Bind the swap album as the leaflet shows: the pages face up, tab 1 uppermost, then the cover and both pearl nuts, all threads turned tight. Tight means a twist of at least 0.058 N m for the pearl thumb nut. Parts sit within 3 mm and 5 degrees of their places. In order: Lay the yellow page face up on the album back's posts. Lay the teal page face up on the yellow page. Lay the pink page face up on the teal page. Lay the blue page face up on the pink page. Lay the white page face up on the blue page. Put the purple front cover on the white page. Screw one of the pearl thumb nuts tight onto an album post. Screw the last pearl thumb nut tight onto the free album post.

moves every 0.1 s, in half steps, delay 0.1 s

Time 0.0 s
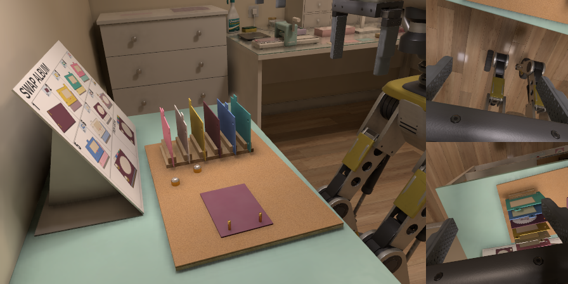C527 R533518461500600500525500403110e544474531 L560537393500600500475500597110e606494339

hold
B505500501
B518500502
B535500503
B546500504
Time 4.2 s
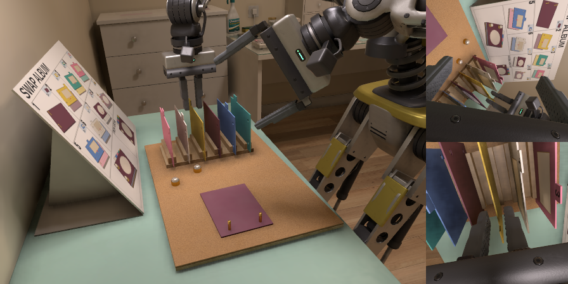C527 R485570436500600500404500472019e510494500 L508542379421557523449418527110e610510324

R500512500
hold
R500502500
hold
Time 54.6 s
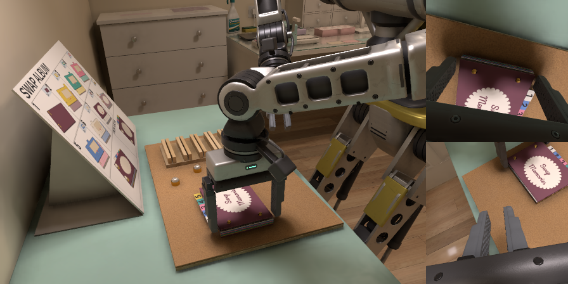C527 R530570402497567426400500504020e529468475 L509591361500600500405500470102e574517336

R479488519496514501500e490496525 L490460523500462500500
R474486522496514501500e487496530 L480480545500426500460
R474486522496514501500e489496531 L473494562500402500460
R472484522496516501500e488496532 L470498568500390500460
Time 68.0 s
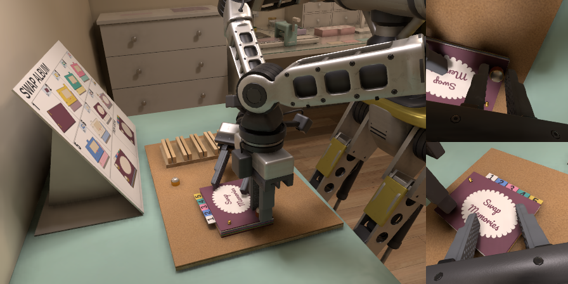C527 R503589381462553424410500544048e514515478 L516590363500600500543500410023e579517333

L498502498500378500500
L498502500500378498500e500500500
L500502500500378500500
L498500500500388500477
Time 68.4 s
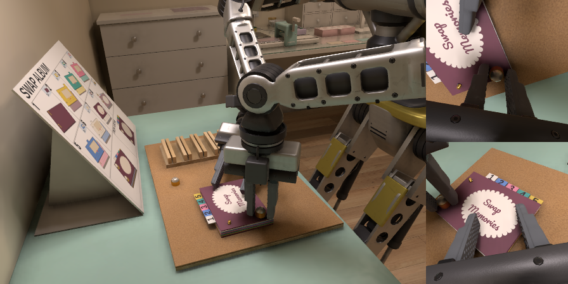C527 R503589381462553424410500544048e514515478 L516590363500600500597500478023e579518333

L498502498500466500500
L498502500500560500500
L498502500500610500500e498490500
L498502500500620498500
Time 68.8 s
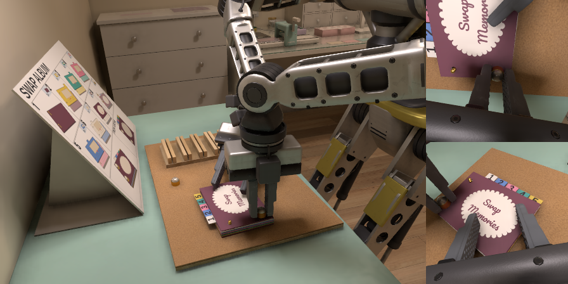C527 R503589381462553424410500544048e514515478 L516590363500600500600500502016e579518333

L498502500500622498500
L498502500500622500500
L498502500500622500500
L498502500500622500500
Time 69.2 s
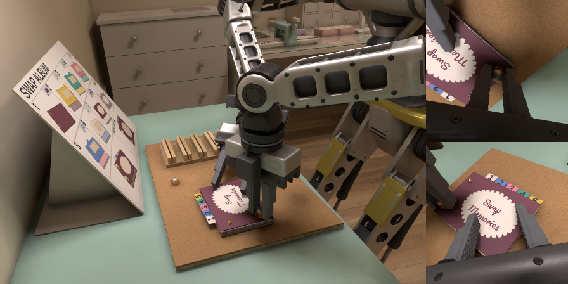C527 R503589381462553424410500544048e514515478 L516590363500600500565500424016e579517333

L498502500500620500500e496492501
L498502498500620500500
L498502498500622500500
L498502498500622500500
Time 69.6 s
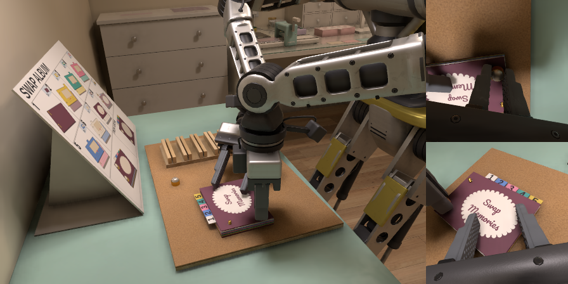C527 R503589381462553424410500544048e514515478 L516590363500600500482500402016e579516333

L498502498500620500500
L498502498500620500500
L498502498500622500500e496492501
L498502498498622500500
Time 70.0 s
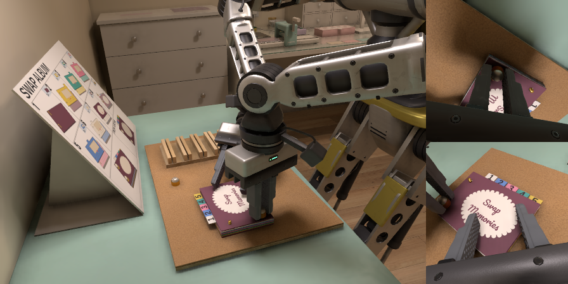C527 R503589381462553424410500544048e514515478 L516590363500600500412500452016e579516333

L498502498498622500500
L498502498500622500500
L498502498500620498500
L498504498500620500500
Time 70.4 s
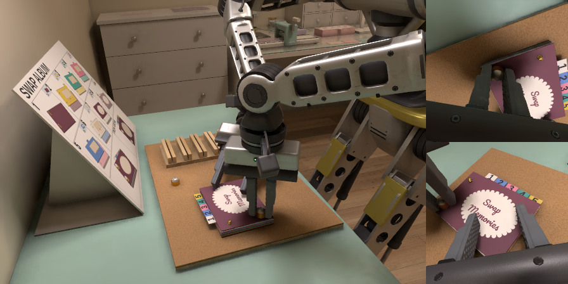C527 R503589381462553424410500544048e514515478 L516590363500600500408500539016e578515333

L498502498500622500500
L498502498498622500500e496490501
L498502500498620500500
L498502500500616500500
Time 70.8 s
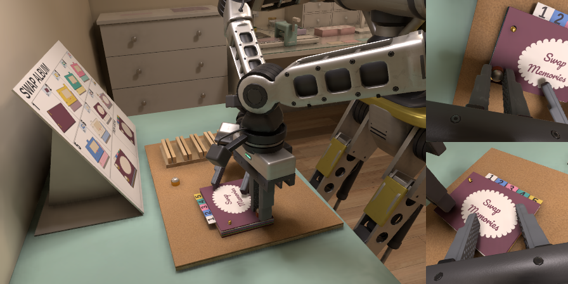C527 R503589381462553424410500544048e514515478 L516590363500600500472500596016e578514333

L498502500500578500500
hold
hold
L498502498500500500500
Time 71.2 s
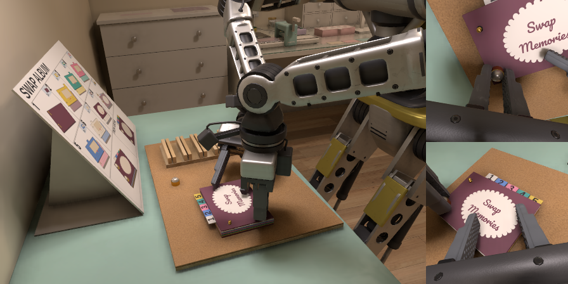C527 R503589381462553424410500544048e514515478 L516590363500600500527500596016e578514333

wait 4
L498504498
L496504497
hold
hold
L496504497500450500510
L496504497500400500507
L496504497500380500500
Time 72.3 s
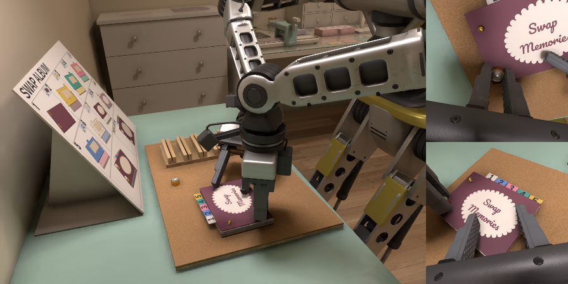C527 R503589381462553424410500544048e514515478 L516590363500600500515500599017e578514333

L498504500500380500500e500498500
L500504500500378498500
L498502500502378500500
L498502498502378500500
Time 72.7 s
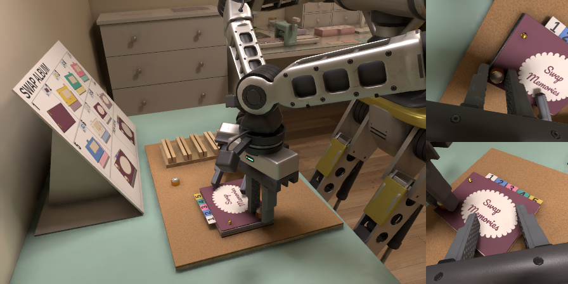C527 R503589381462553424410500544048e514515478 L516591363500600500433500574023e578515334

L500502498500378500500
L498502498500378500500
L498502500500378500500e500498500
L498502500500378500500
